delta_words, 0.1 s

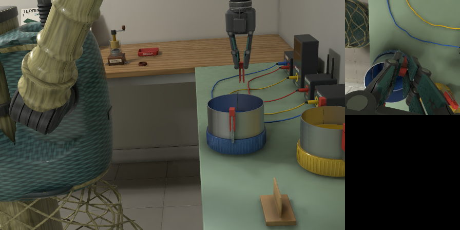R 177 324 1233, 0 100 -1, 98 0 -22, 13. Camera 537, -3 36 93, 100 8 0

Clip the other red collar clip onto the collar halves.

R down 9 away 11 tipaway 1 close 13
